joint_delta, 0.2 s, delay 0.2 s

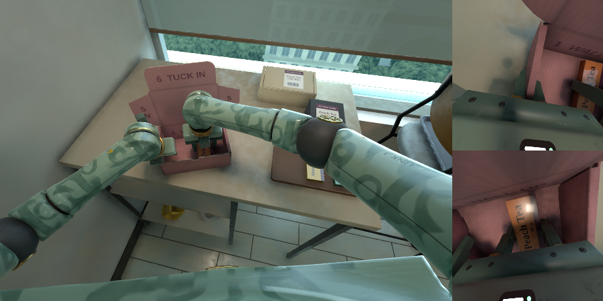R joints 66 -4 -84 55 81 -88 80, 523 40 27, 17 2 -98, 12 -99 0, 52. L joints 35 30 -52 100 49 -96 86, 503 176 29, 46 4 -89, 10 -99 1, 9. Torso joints 416. Base. Camera 114 -5 582, 57 -4 -82, -7 -100 0

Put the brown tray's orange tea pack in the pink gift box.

R495501499497493509496499 L499501500501500502500496 B500500500
